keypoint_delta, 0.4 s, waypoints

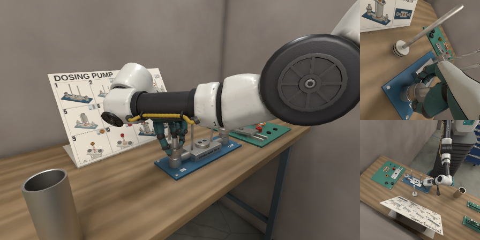R -22 247 475, 21 97 -11, 50 -1 87, 36, tips 11 20 124, 25 69 125, 6 73 126, -10 43 56, -22 42 51. Base. Camera 1133, 0 33 95, 100 1 0

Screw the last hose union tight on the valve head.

R503500504499500512489500464t512526493i496486496m500480493r500499500l500500500 B500500500
